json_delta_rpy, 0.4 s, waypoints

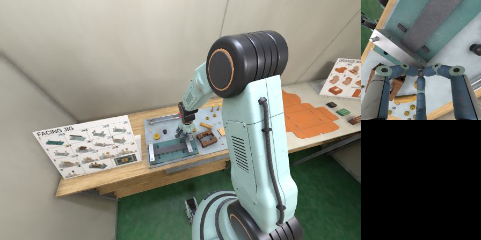R 413 64 77, 1 0 -100, 98 20 1, 13, tips 0 -15 132, 12 7 132, -13 8 132. Base. Camera 44 192 734, 59 -15 -79, -24 -97 0

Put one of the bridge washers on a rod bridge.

{"arm": {"position": {"x": 0.2, "y": 0.0, "z": -7.6}, "rotation": {"roll": 0.0, "pitch": -0.2, "yaw": 0.1}, "grip": 0.00, "thumb": {"thumb_x": 0.0, "thumb_y": 5.9, "thumb_z": -3.9}, "index": {"index_x": -5.9, "index_y": -3.2, "index_z": -3.8}, "middle": {"middle_x": 7.7, "middle_y": -4.3, "middle_z": -5.8}}, "base": {"forward": 0.0, "left": 0.1, "turn_left": 0.0}}
